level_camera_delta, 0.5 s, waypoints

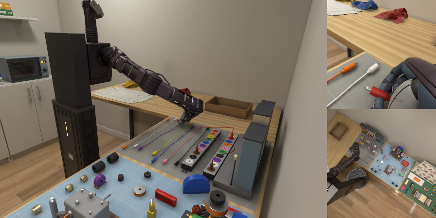R 106 472 1056, -49 86 13, 26 0 97, 2, tips 14 28 90, 16 48 92, 5 37 53, -8 35 48, -18 34 44. Base. Camera 490, 1 35 94, 100 -3 0

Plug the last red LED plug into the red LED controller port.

R500500500500500500498t501504498i501496497m500500500r499501499l500501499 B500500500
